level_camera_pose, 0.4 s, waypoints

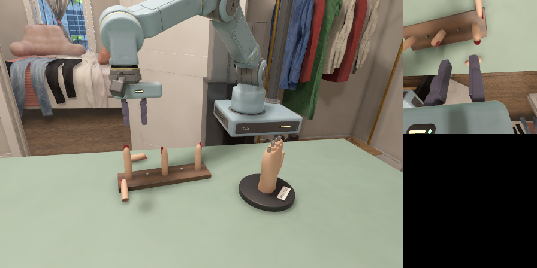R -161 207 539, 4 99 -11, -94 0 -33, 28. Camera 1178, 2 40 92, 100 -4 0
R460552385504599489406500467028

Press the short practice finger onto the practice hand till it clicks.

R458566367503599490406499467028
